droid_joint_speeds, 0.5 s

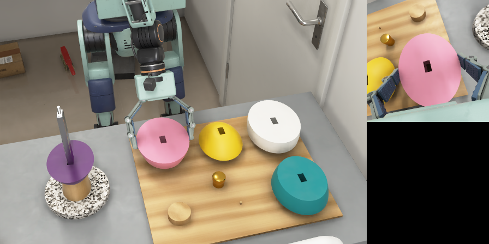R joints 18 44 19 130 18 -28 -26, 541 -6 58, 57 -1 -82, -2 -100 -1, 134. Torso joints 429. Base. Camera 1441 -179 1065, -68 17 -71, 24 97 0

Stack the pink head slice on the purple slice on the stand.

[-0.01, -0.12, 0.00, 0.04, 0.03, 0.07, 0.00, 0.10, 0.000, 0.000, 0.000, 0.000]
